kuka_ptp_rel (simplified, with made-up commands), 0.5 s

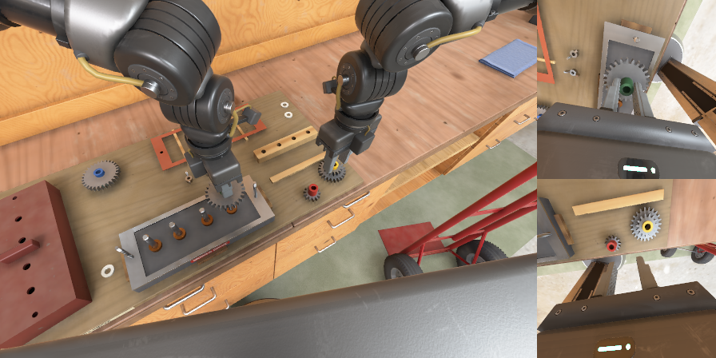R joints 114 32 -110 131 -71 11 -17, 412 -209 145, 0 0 -100, 42 -91 0, 35. L joints 115 4 -105 121 -66 14 -42, 386 36 151, 0 1 -100, -94 -35 0, 23. Torso joints 803. Base. Head -9 57. Camera 120 -13 565, 54 -9 -84, -16 -99 0

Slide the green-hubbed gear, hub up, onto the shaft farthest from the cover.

R: PTP_REL {A1 -0.15, A2 0.25, A3 -0.11, A4 0.10, A5 0.05, A6 -0.25, A7 -0.16}
L: PTP_REL {A1 -1.09, A2 -0.95, A3 -0.24, A4 -0.39, A5 -0.12, A6 -1.08, A7 0.39}
L: GRIP(0.0)
SET_torso({t1 1.1})
